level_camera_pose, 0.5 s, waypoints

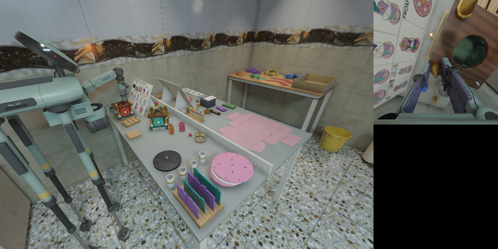R -606 514 1395, 0 100 0, -49 0 -87, 23. Base. Camera 663, -2 51 86, 100 4 0
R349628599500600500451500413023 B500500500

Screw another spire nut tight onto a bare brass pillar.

R349629599500600500400500506014
